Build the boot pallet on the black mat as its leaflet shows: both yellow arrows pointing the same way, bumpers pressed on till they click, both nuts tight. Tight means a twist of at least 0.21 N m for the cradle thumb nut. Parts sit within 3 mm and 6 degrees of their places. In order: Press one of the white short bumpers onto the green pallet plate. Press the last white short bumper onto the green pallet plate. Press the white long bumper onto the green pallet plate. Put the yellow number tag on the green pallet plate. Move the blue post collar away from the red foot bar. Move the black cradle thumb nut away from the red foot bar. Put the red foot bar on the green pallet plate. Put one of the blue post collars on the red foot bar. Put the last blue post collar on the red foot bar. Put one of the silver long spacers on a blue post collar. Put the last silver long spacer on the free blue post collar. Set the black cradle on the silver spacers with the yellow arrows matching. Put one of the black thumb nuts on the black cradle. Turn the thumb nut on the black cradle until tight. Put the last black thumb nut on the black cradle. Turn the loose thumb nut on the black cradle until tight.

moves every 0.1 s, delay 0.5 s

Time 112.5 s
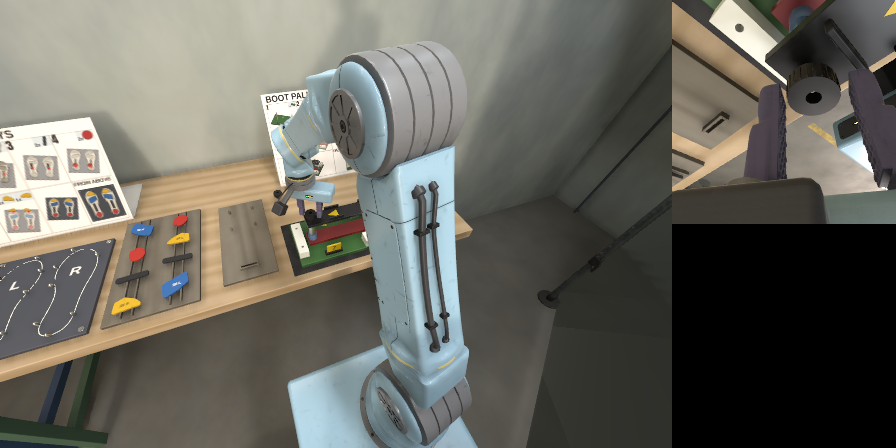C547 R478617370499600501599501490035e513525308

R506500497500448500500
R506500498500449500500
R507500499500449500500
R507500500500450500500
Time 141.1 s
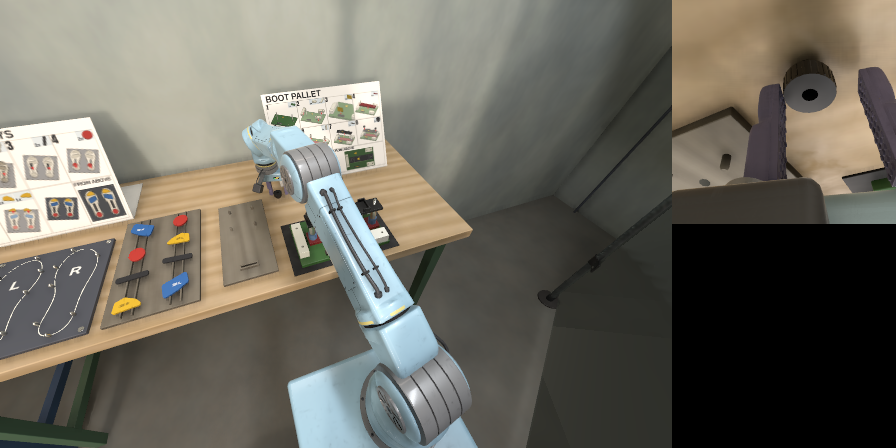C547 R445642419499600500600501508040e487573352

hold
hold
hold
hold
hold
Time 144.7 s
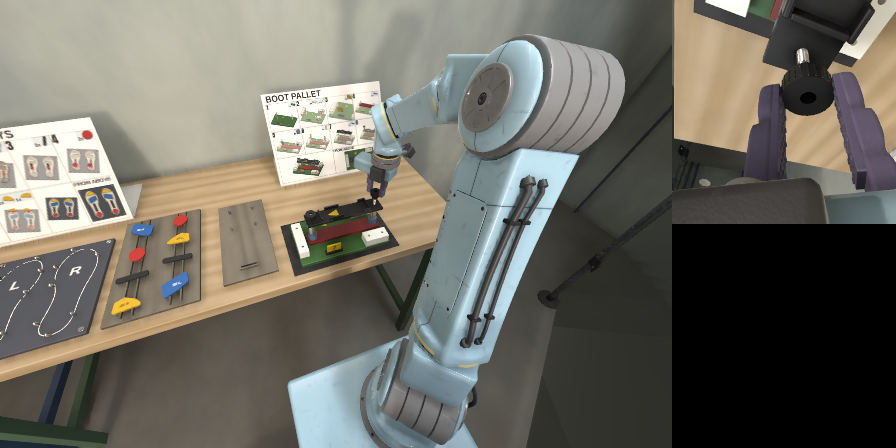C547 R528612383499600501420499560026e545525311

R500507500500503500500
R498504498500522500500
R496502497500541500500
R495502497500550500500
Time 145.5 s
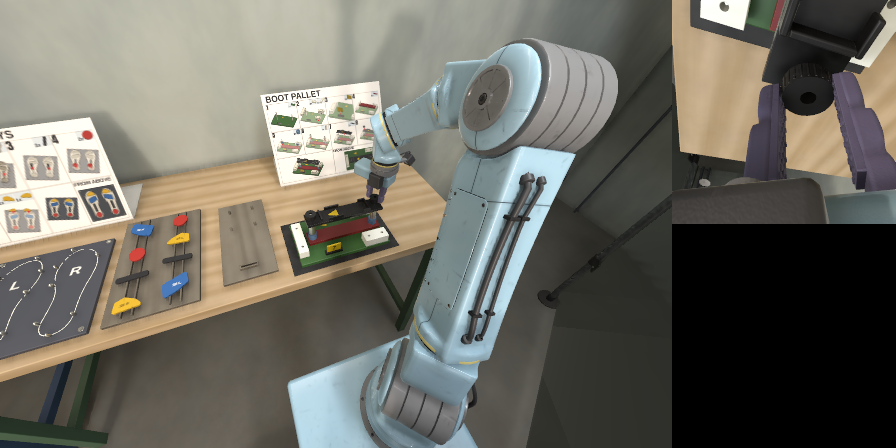C547 R528617383499600501429499570026e546526314

R494502503500553500500
R495502504500551500500
R496502505500552500500
R497502505500553500500
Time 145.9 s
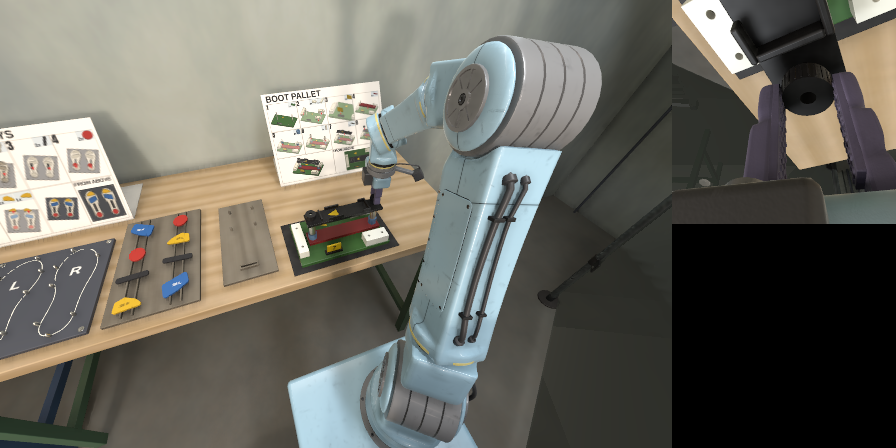C547 R526617382499600501497499600026e541525312

R498502506500554500500
R499502506500554500500
R500502506500555500500
R502502506500556500500
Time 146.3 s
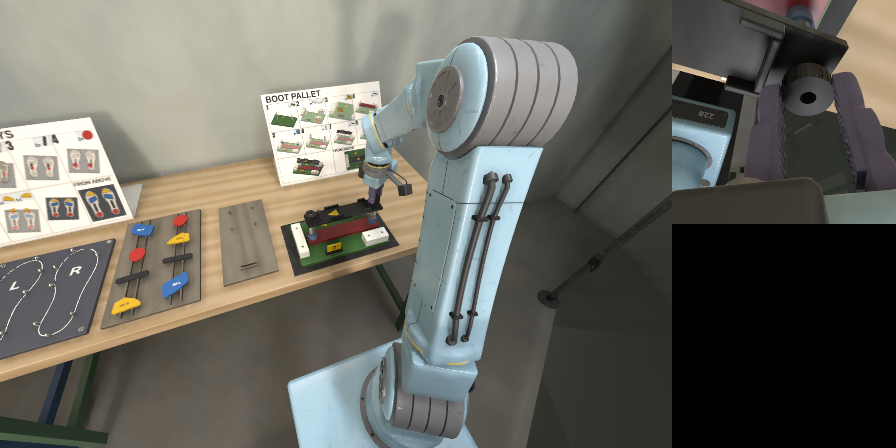C547 R523617383499600501568500573026e536525313

R503502506500555500500
R504502505500555500500
R505502504500557500500
R506502503500557500500
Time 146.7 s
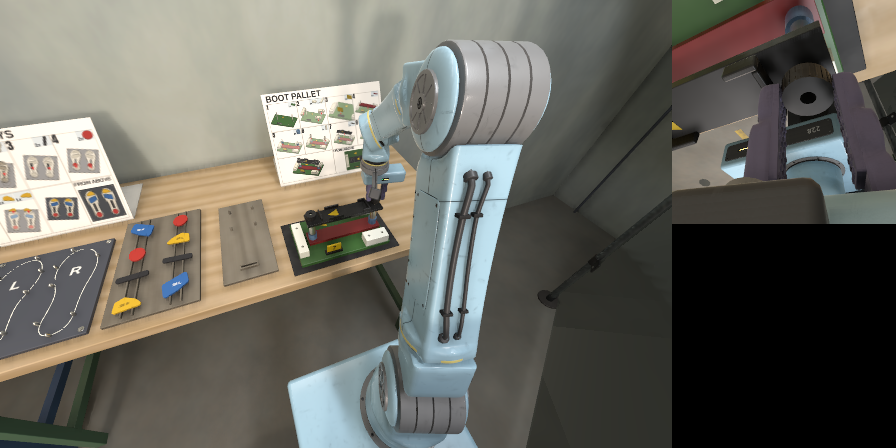C547 R522617385500600501600500503026e532525314

R506502501500558500500e495501502
R506502500500557500500
R506502499500558500500
R506502497500558500500
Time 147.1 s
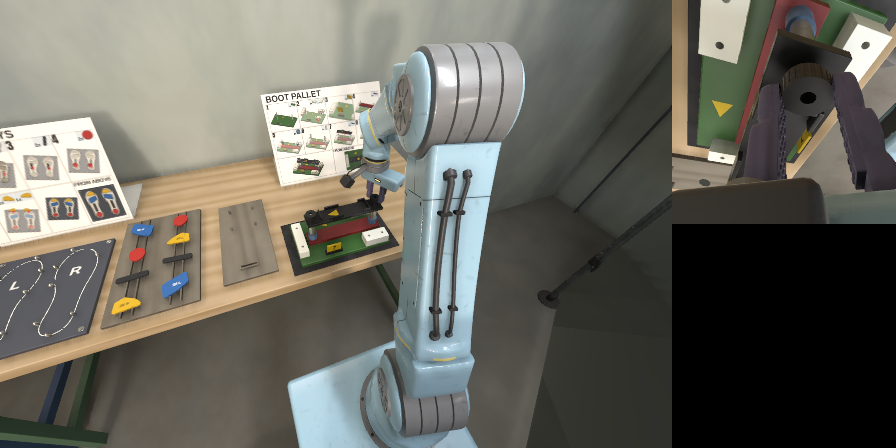C547 R523617387500600501571501429026e528526316

R505502496501557500500
R504502495500556500500
R503502495500555500500
R502502494500556500500
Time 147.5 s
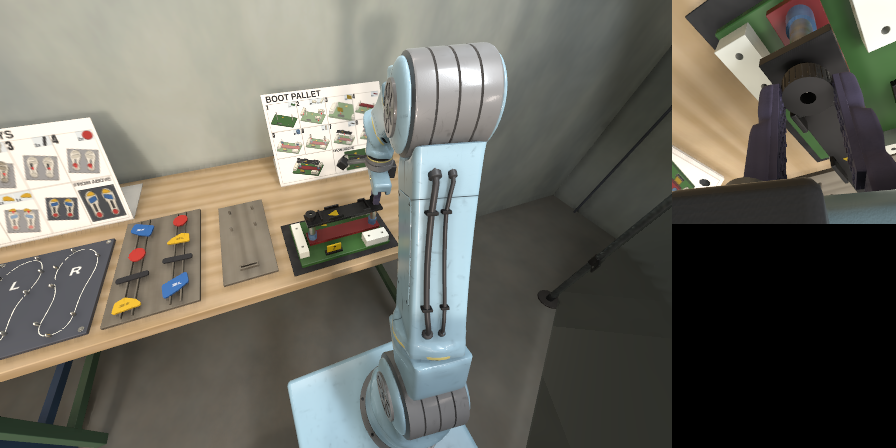C547 R526617388500600501493501400026e525527317

R501502495500542500500
R500502497500521500500
hold
R500502500500501500500
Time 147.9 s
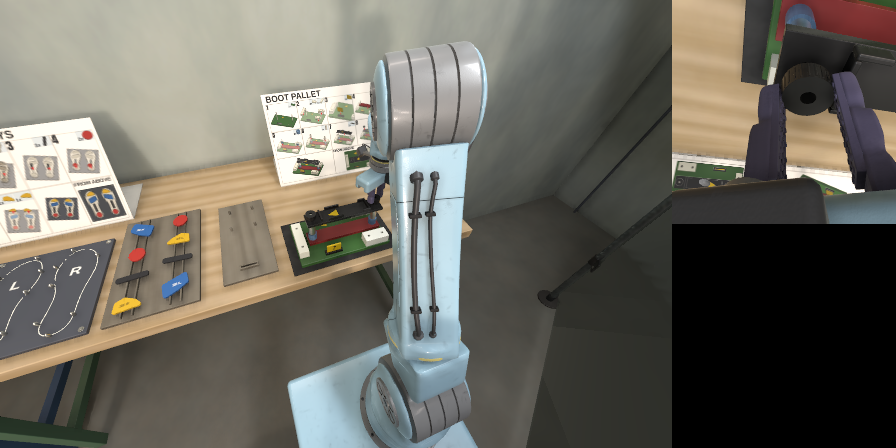C547 R528617387499600501421500439026e521527316

hold
R500502500500500500515
R500502500500500500509
hold
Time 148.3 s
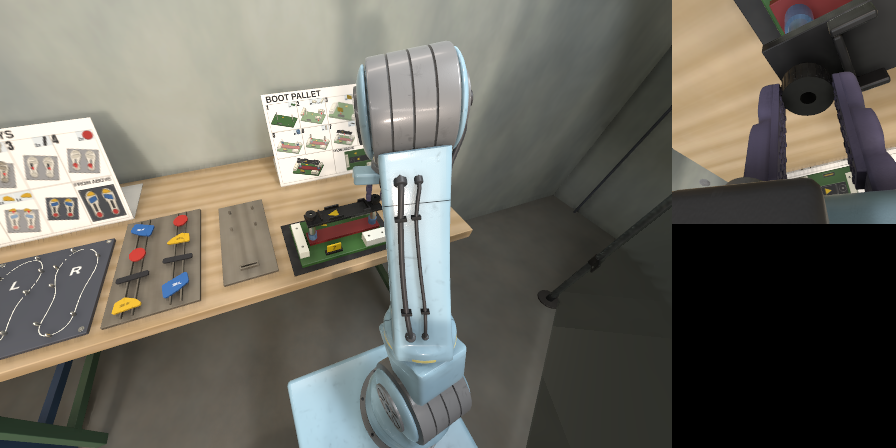C547 R529617385499600501400499493026e517527315

R499500500
R499499501500488500500
R500498504500466500500
R500498507500451500500
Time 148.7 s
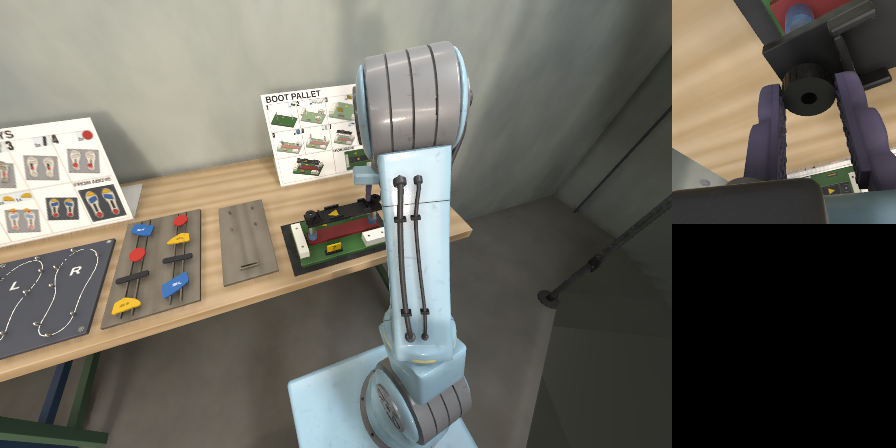C547 R529618385499600501400499494032e517527315

R499499507500447500500
R495500506500445500500
R494500505500444500500
R493500504500444500500
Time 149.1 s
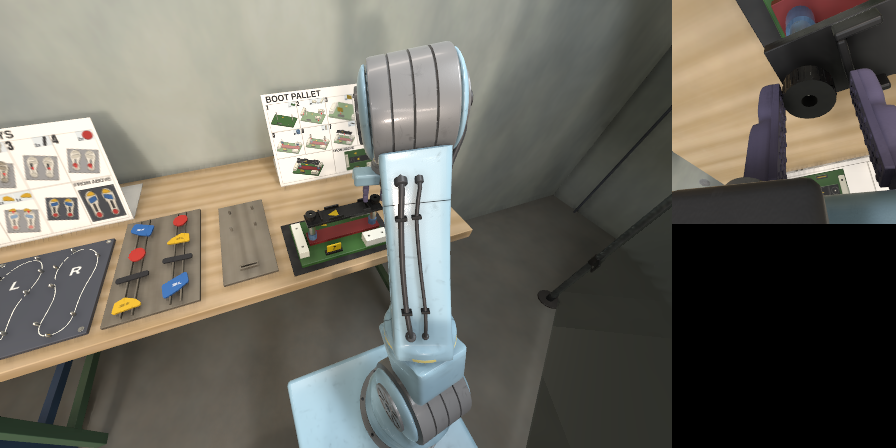C547 R529618385500600500402500480035e518527315

R493500502500443500500
R492500500500443500500
R492500499500443500500
R493501497500444500500
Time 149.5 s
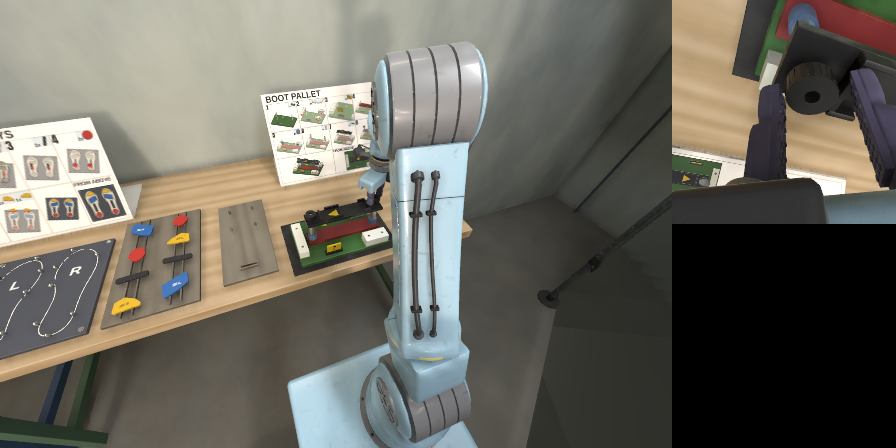C547 R527617388500600501447500415035e522527316

R494501495500444500500
R495500494500446500500
R496500494500445499500
R498500493500446499500
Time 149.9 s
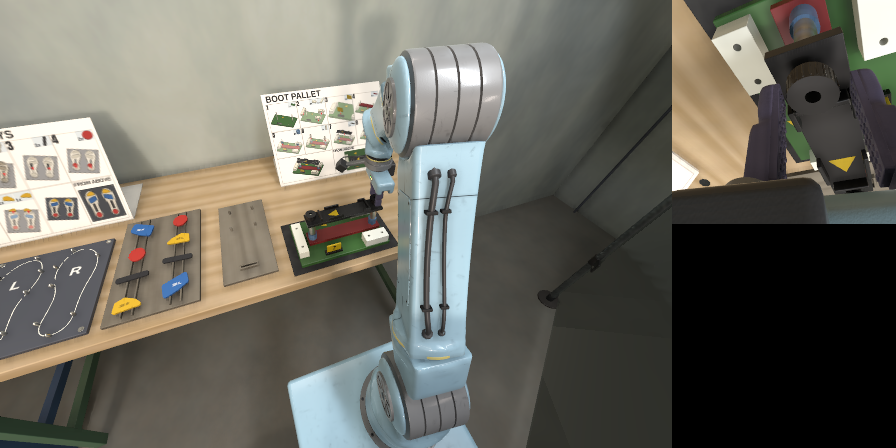C547 R524617389499600501529501404035e525527317

R499500492500445500500
R501500492500446500500e513498496
R502500493500447500500
R503500494500448500500
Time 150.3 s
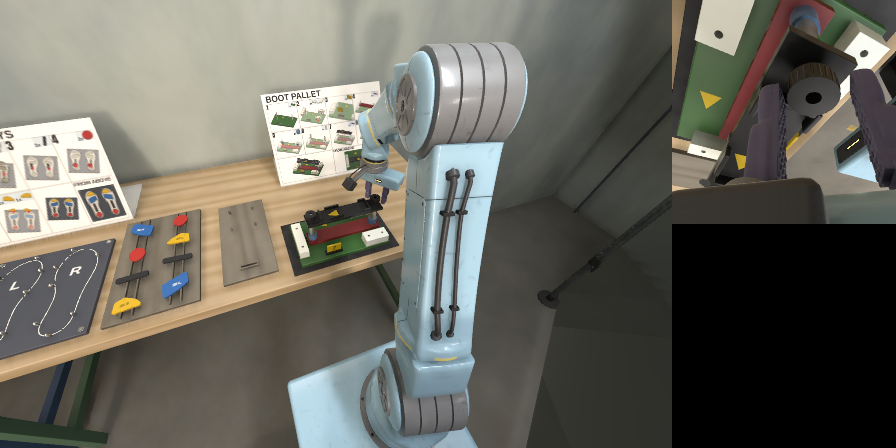C547 R522617387499600501590501457035e529526316

R504500494500448500500
R506500495500448500500
R507500497500449500500
R507500498500448500500
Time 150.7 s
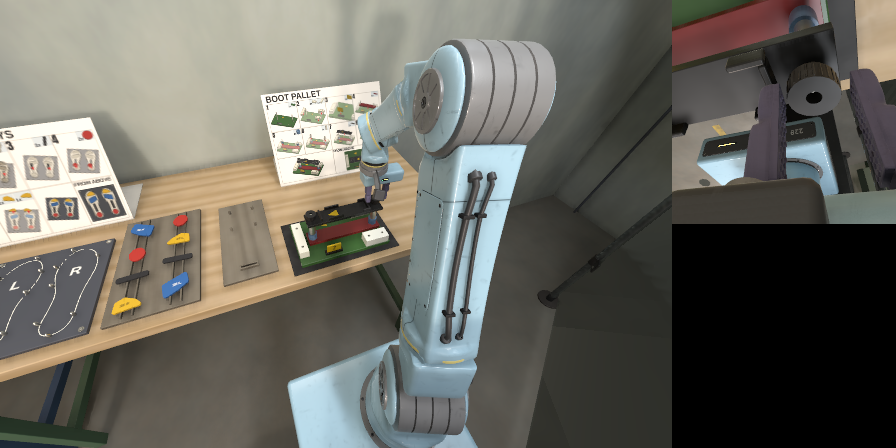C547 R522617383500600501593500536035e533525314

R507501499500447500500
R507500501500448500500
R506500502500449500500
R505500504500449500500
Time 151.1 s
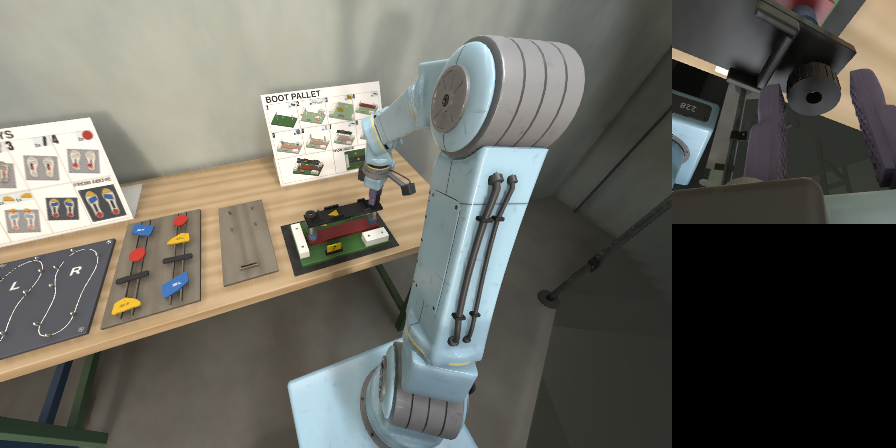C547 R524617381499600501541499591035e537525312

R504501506500451500465
R502501504500469500500
hold
hold
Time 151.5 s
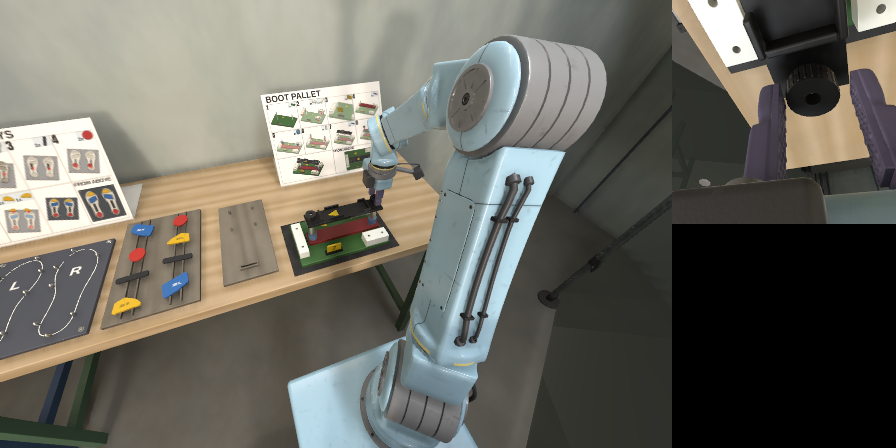C547 R527617381499600501465499593035e542525312

hold
R500500500
R500500500500504500500
R498500499500522500500
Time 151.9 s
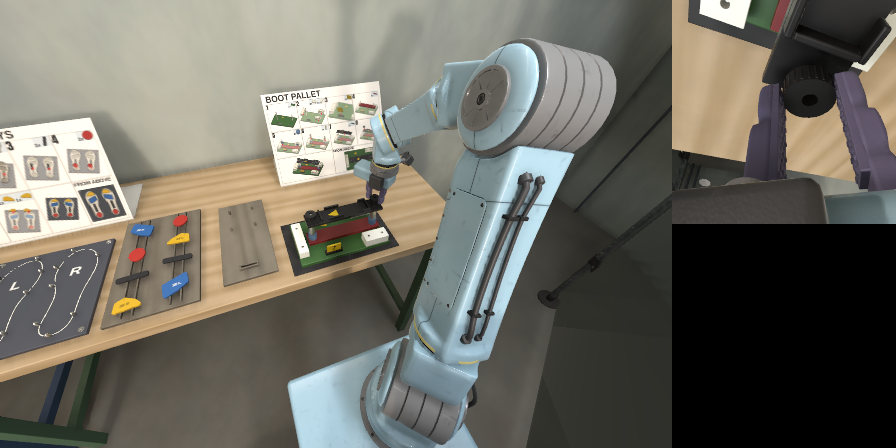C547 R528618383500600501420499560027e546526314

R496501498500541500500
R495501498500550500500
R494501499500551500500
R494501500500551500500
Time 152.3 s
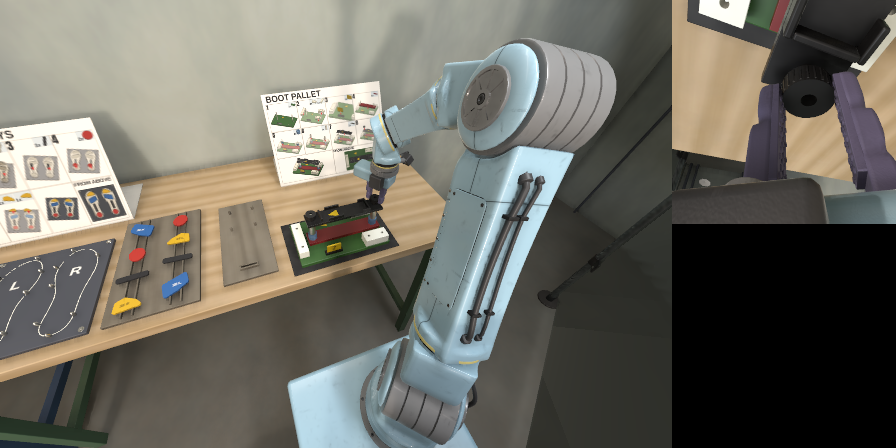C547 R528618383499600501420499561026e546526314

R494501501500552500500
R494501502500553500500
R495501503500552500500
R496501504500551500500
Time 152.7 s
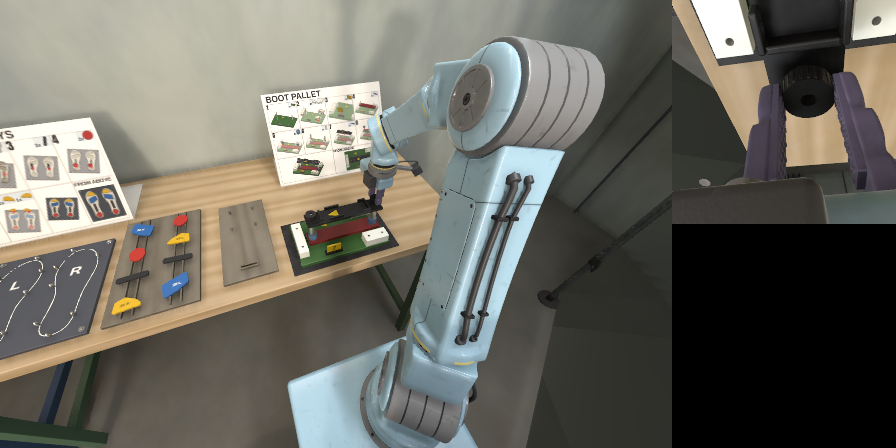C547 R526618382500600501469499595026e543525313

R496501505500551500500
R497501505500552500500
R498501506500553500500
R499501506500554500500e495502504
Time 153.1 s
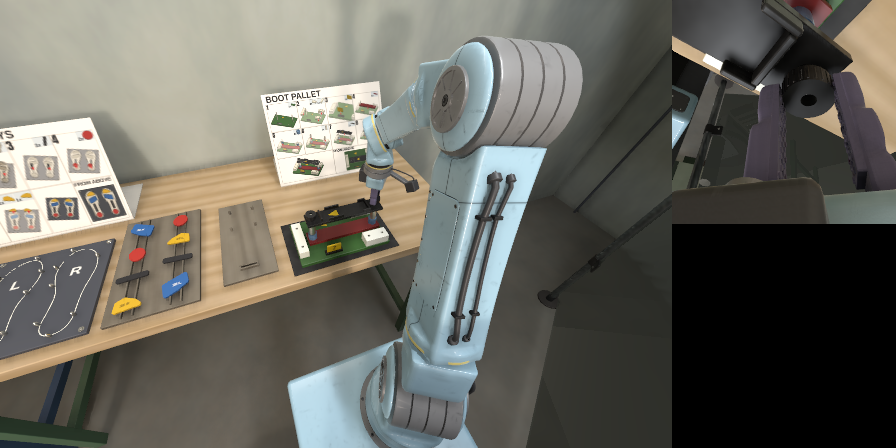C547 R524618382500600501545500589026e538525313

R501501506500554500500
R502501506500555500500
R503501505500555500500
R504501504500555500500
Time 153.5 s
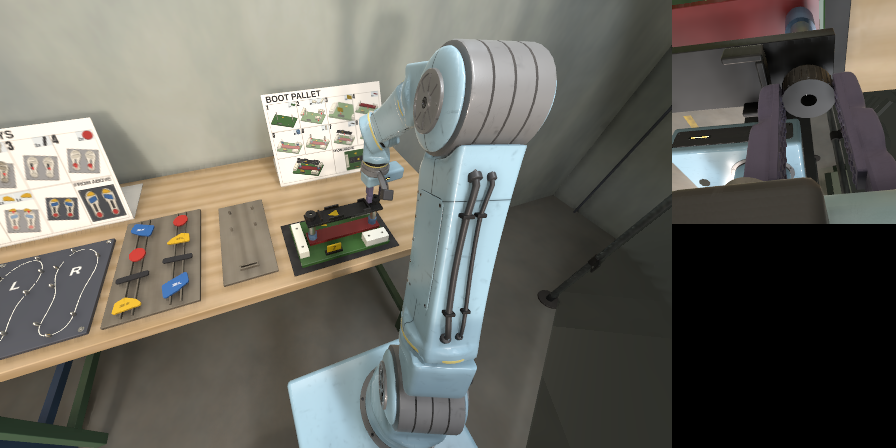C547 R522618384499600501595500532026e533525314

R505501503500555500500
R505501503500556500500
R506501501500557500500
R506501500500558500500
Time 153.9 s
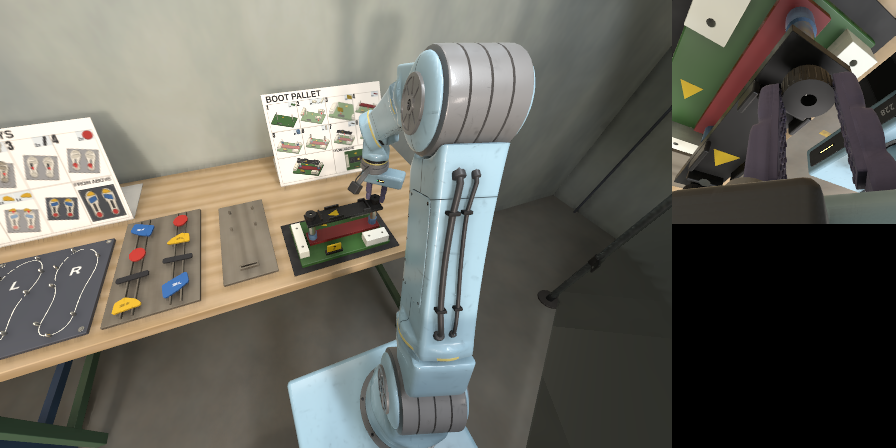C547 R523618386499600501588501453026e530526316

R506501499500557500500
R505501497500557500500
R505501496500557500500
R504501495500556500500
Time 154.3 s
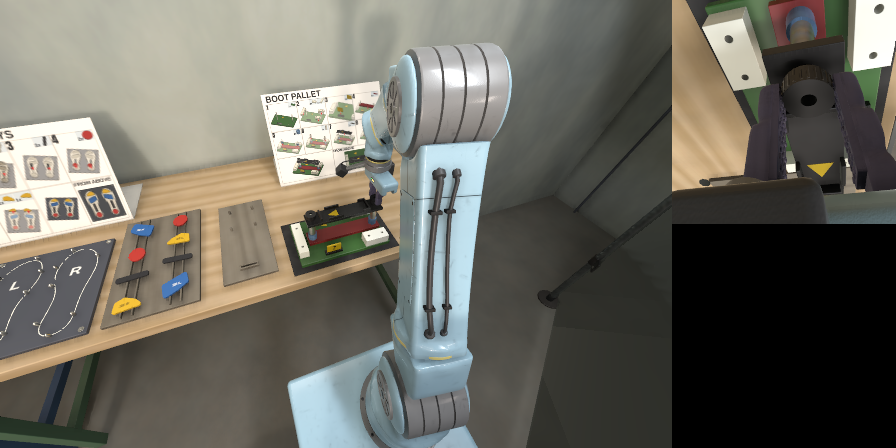C547 R525618388499600501524501403026e526527317

R503501495500553500500
R501501494500554500500
R500501495500543500500e494500497
R500501498500521500500
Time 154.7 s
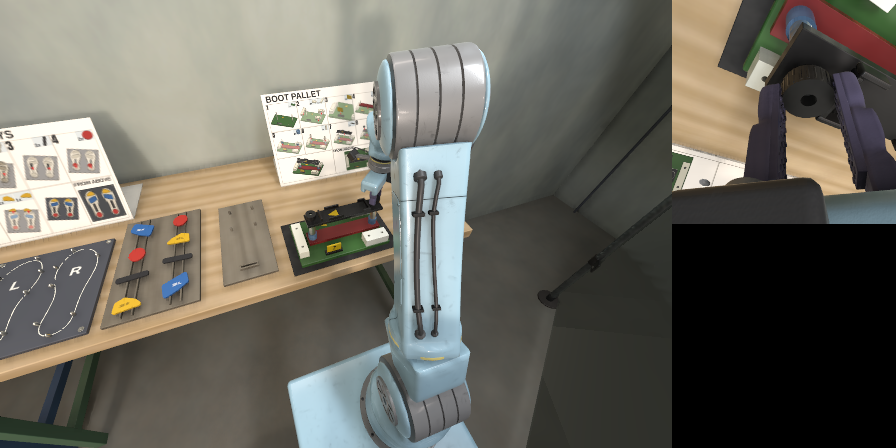C547 R527618387499600501442500419026e522527316

hold
hold
R499500500500499500515
R499500500500499500509
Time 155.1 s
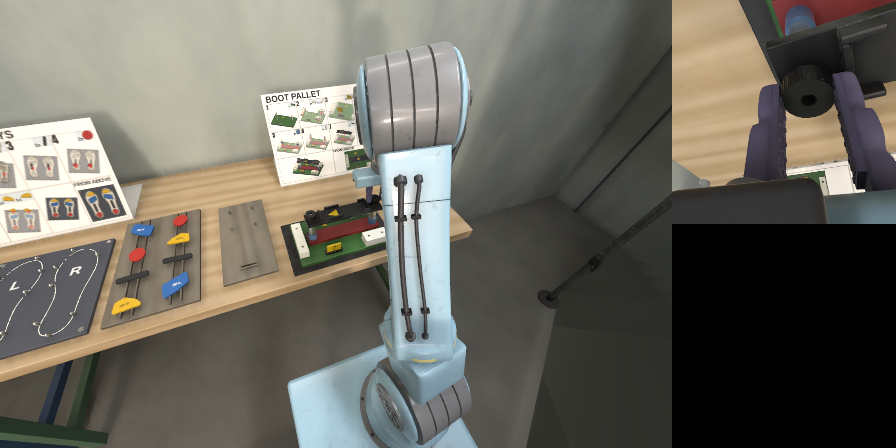C547 R529618385499600501401500484026e517527315

hold
hold
R499500501500496500500
R500499503500477500500
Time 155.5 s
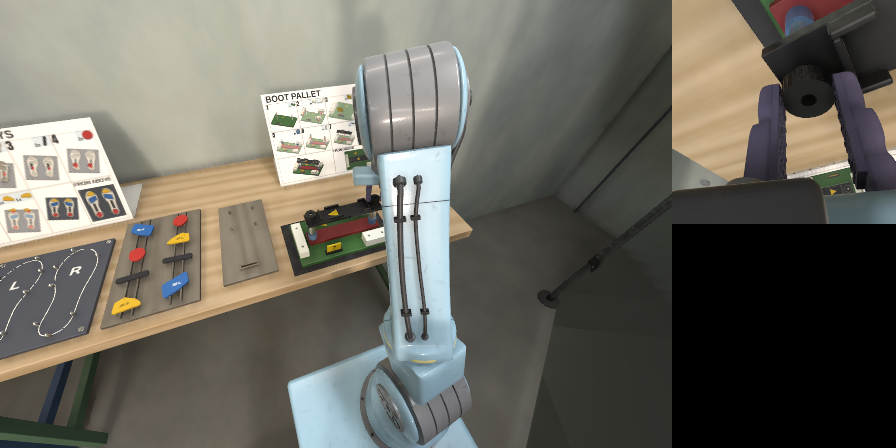C547 R529618385499600501400499495026e517527315

R500498506500456500500
R499499508500446500500
R497500507500445500500
R495500506500445500500
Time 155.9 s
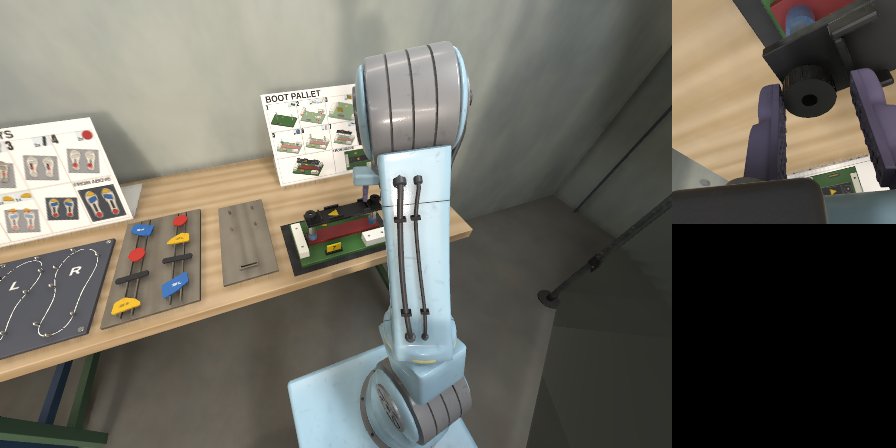C547 R529618385500600501400500495035e517527315

R494500504500443500500
R493500502500443500500
R492500501500443500500
R492500500500443500500
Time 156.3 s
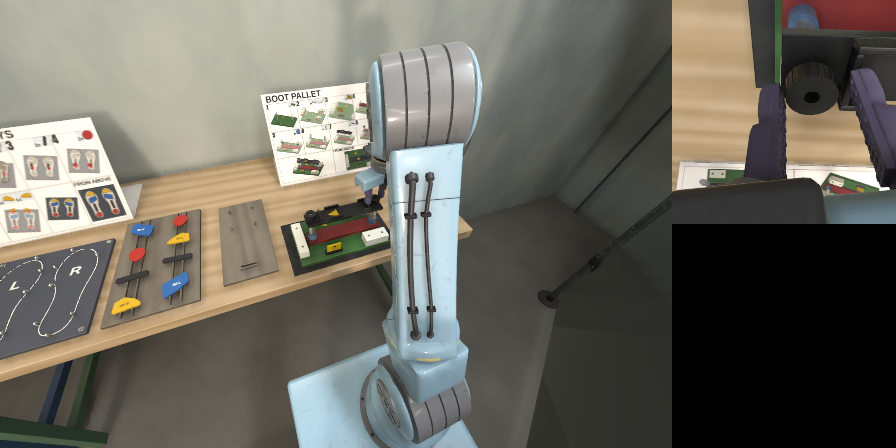C547 R528618387500600501423500436035e520527316

R492500498500443500500
R493500496500442500500
R494500494500442499500
R496501493500444499500
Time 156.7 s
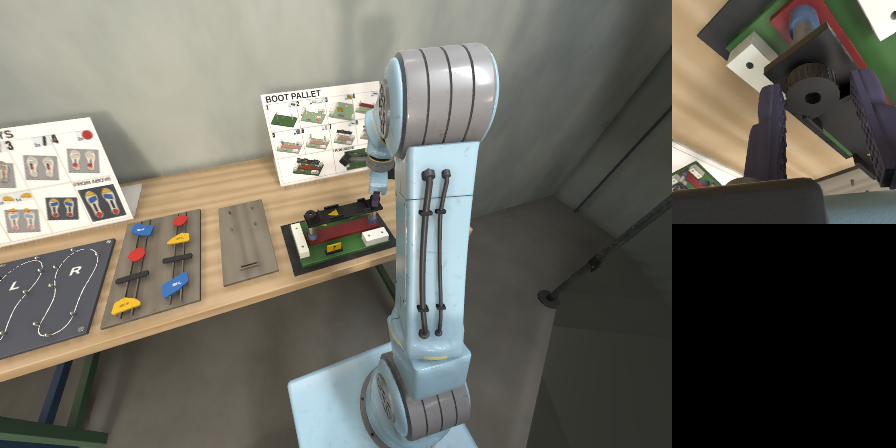C547 R526617389499600501497501400035e524527317

R497500493500445500500
R499500493500445500500
R500500493500446500500
R501500493500447500500
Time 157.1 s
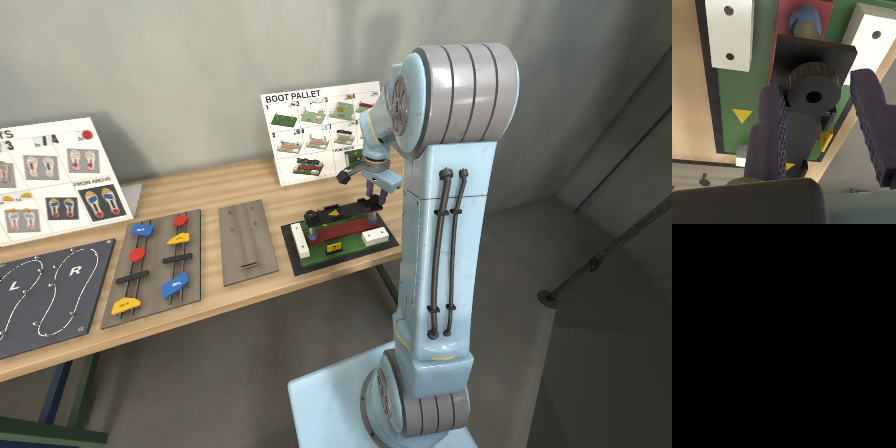C547 R522617388499600501574501432035e528526316

R503500493500448500500
R504500494500448499500
R505500495500447499500
R505500496500448500500e513500498
